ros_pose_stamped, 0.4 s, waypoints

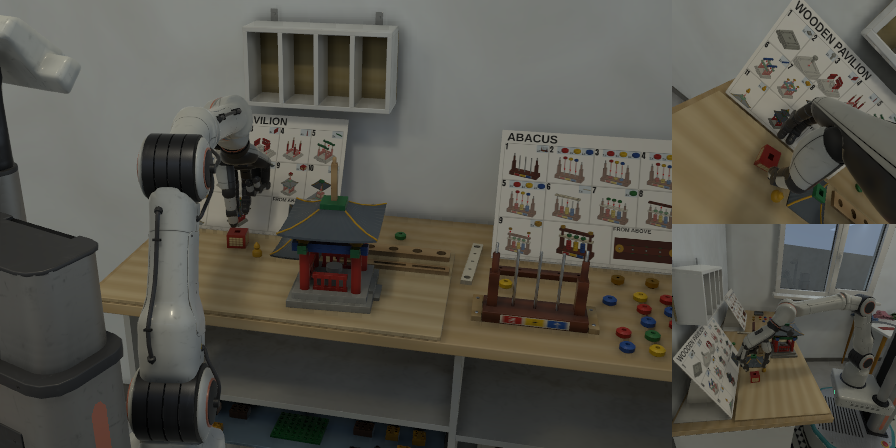R 643 322 93, -1 -1 -100, 90 44 -1, 58, tips 21 27 176, 33 106 179, 9 106 178, -14 57 94, -31 56 84. Base. Camera -636 -694 751, 79 46 -39, 51 -86 1
pose: {position: {x: 0.6431, y: 0.3221, z: 0.0930}, orientation: {x: 0.530, y: 0.848, z: -0.006, w: 0.000}}
gripper: {position: 0.0578}
thumb: {thumb_x: 0.0212, thumb_y: 0.0270, thumb_z: 0.1764}
index: {index_x: 0.0335, index_y: 0.1061, index_z: 0.1785}
middle: {middle_x: 0.0089, middle_y: 0.1060, middle_z: 0.1780}
ring: {ring_x: -0.0144, ring_y: 0.0570, ring_z: 0.0939}
little: {little_x: -0.0307, little_y: 0.0557, little_z: 0.0845}
base: {forward: 0.0000, left: 0.0000, turn_left: 0.000}

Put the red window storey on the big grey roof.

pose: {position: {x: 0.6440, y: 0.3225, z: 0.0491}, orientation: {x: 0.530, y: 0.848, z: -0.003, w: 0.001}}
gripper: {position: 0.0573}
thumb: {thumb_x: 0.0214, thumb_y: 0.0273, thumb_z: 0.1772}
index: {index_x: 0.0334, index_y: 0.1063, index_z: 0.1786}
middle: {middle_x: 0.0088, middle_y: 0.1062, middle_z: 0.1781}
little: {little_x: -0.0303, little_y: 0.0558, little_z: 0.0846}
